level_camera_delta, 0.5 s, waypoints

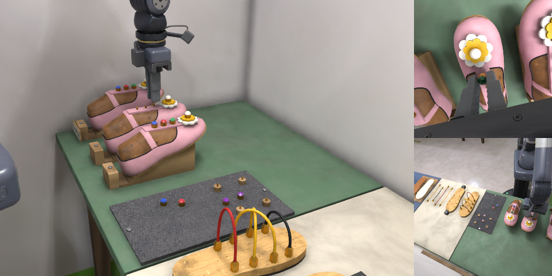R -118 363 963, 1 100 0, 49 0 -87, 13. Camera 508, 1 44 90, 100 -2 0

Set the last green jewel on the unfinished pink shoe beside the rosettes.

R500503499500501500487
